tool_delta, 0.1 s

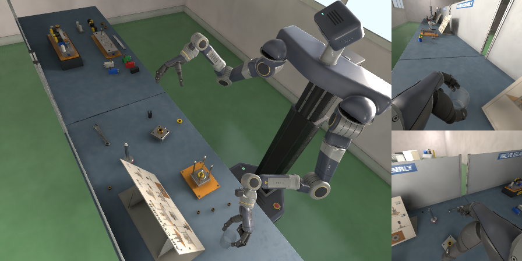R -37 788 964, -6 79 -61, -100 0 9, 96, tips 15 -12 123, 21 106 124, 4 106 125, -13 107 122, -28 104 102. L 258 1041 339, -59 72 -36, -52 0 85, 52, tips 15 -12 124, 24 -79 126, 6 -79 125, -10 -40 66, -21 -39 59. Base. Camera 1122, 9 76 65, 99 -11 0

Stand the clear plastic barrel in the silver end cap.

R500500500t500500500 L515502484499500501484t500489499i500505499m500504499r500500497l501500497 B500500500
